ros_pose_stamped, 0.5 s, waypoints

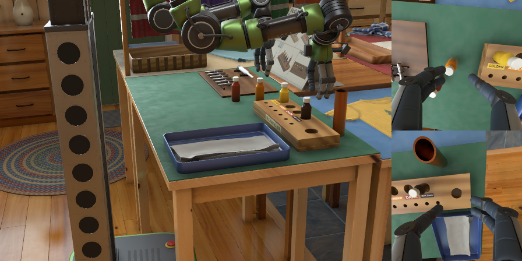R 573 -224 964, 0 0 -100, 11 -99 0, 51, tips 0 -35 145, 12 34 147, -12 34 146. L 517 168 930, -1 7 -100, 11 -99 -7, 42, tips 0 30 145, 12 -29 147, -12 -29 147. Base. Camera 74 -1561 1389, 10 93 -36, 99 -12 -3
right_pose: {position: {x: 0.5735, y: -0.2235, z: 0.9636}, orientation: {x: -0.999, y: -0.054, z: 0.000, w: 0.001}}
right_gripper: {position: 0.0511}
right_thumb: {thumb_x: 0.0000, thumb_y: -0.0346, thumb_z: 0.1451}
right_index: {index_x: 0.0115, index_y: 0.0335, index_z: 0.1466}
right_middle: {middle_x: -0.0115, middle_y: 0.0337, middle_z: 0.1462}
left_pose: {position: {x: 0.5170, y: 0.1683, z: 0.9295}, orientation: {x: -0.998, y: -0.057, z: 0.002, w: 0.036}}
left_gripper: {position: 0.0416}
left_thumb: {thumb_x: 0.0000, thumb_y: 0.0300, thumb_z: 0.1454}
left_index: {index_x: 0.0115, index_y: -0.0286, index_z: 0.1466}
left_middle: {middle_x: -0.0115, middle_y: -0.0288, middle_z: 0.1466}
base: {forward: 0.0000, left: 0.0000, turn_left: 0.000}

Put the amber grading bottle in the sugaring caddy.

right_pose: {position: {x: 0.5705, y: -0.2649, z: 0.9671}, orientation: {x: -0.999, y: -0.054, z: 0.001, w: -0.001}}
right_gripper: {position: 0.0533}
right_thumb: {thumb_x: 0.0000, thumb_y: -0.0354, thumb_z: 0.1451}
right_index: {index_x: 0.0115, index_y: 0.0348, index_z: 0.1466}
right_middle: {middle_x: -0.0115, middle_y: 0.0347, middle_z: 0.1463}
left_pose: {position: {x: 0.5085, y: 0.1858, z: 0.8929}, orientation: {x: -0.998, y: -0.057, z: 0.004, w: 0.038}}
left_gripper: {position: 0.0262}
left_thumb: {thumb_x: 0.0000, thumb_y: 0.0228, thumb_z: 0.1443}
left_index: {index_x: 0.0115, index_y: -0.0229, index_z: 0.1459}
left_middle: {middle_x: -0.0115, middle_y: -0.0226, middle_z: 0.1461}
base: {forward: 0.0001, left: 0.0000, turn_left: 0.000}
